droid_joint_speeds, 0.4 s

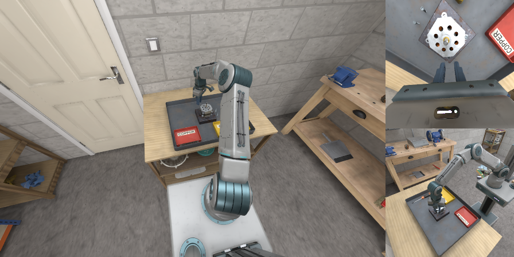R joints 21 55 28 69 -25 62 -38, 696 -62 131, -1 1 -100, -73 68 2, 22. Torso joints 553. Base. Camera -3 134 756, 60 -13 -79, -21 -98 0

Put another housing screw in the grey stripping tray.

[0.00, 0.02, -0.01, 0.01, -0.01, -0.03, 0.00, 0.80, 0.000, 0.000, 0.000, 0.000]
